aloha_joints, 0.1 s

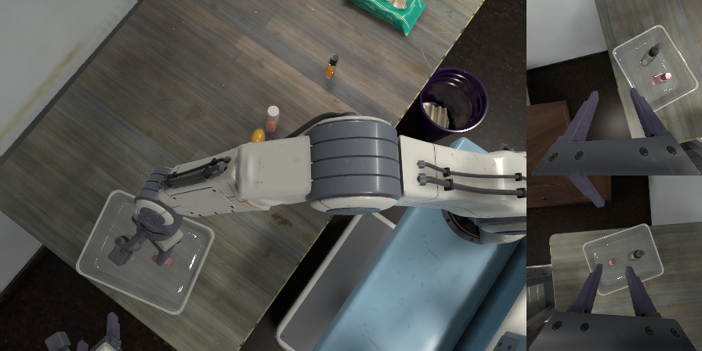R joints -37 48 89 32 30 111, 693 202 939, 7 38 -92, 98 -18 0, 43. L joints 36 37 121 79 18 59, 681 381 920, 42 -8 -90, -18 -98 0, 60. Torso joints 758. Camera 511 107 1804, 11 -16 -98, -81 -59 0
[0.623, 0.653, 2.110, 1.379, 0.320, 1.023, 0.75, -0.639, 0.840, 1.546, 0.556, 0.528, 1.941, 0.54, 0.758]

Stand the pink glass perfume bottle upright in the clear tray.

done
